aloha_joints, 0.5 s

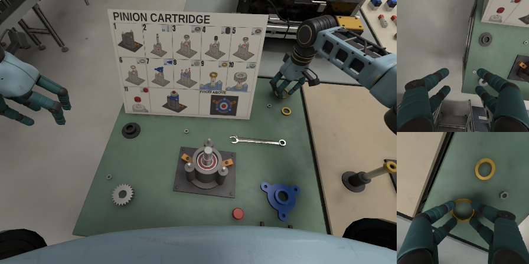R joints 73 40 -80 61 79 -82 -92, 583 -319 20, 0 0 -100, -37 93 0, 26, tips 18 -20 130, 19 22 130, -19 20 130, -19 -19 130. L joints 64 78 -45 127 -82 109 -42, 362 308 217, -1 0 -100, 0 -100 0, 48, tips 19 32 131, 19 -32 131, -19 -32 131, -19 32 131. Torso joints 662. Base. Camera 120 -2 544, 49 -1 -87, -3 -100 0
[1.125, 1.369, -0.784, 2.212, -1.424, 1.901, -0.738, 0.43, 0.019, 0.032, 0.131, 0.019, -0.032, 0.131, -0.019, -0.032, 0.131, -0.019, 0.032, 0.131, 1.267, 0.706, -1.393, 1.056, 1.377, -1.438, -1.611, 0.23, 0.018, -0.020, 0.130, 0.019, 0.022, 0.130, -0.019, 0.020, 0.130, -0.019, -0.019, 0.130, 0.662, 0.000, 0.000, 0.000]

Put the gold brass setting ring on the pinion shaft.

[1.125, 1.370, -0.784, 2.213, -1.423, 1.901, -0.738, 0.44, 0.019, 0.032, 0.131, 0.019, -0.033, 0.131, -0.019, -0.032, 0.131, -0.019, 0.033, 0.131, 1.323, 0.735, -1.365, 1.110, 1.386, -1.523, -1.593, 0.10, 0.018, -0.012, 0.128, 0.019, 0.008, 0.126, -0.019, 0.007, 0.126, -0.019, -0.005, 0.126, 0.662, 0.000, 0.000, 0.001]
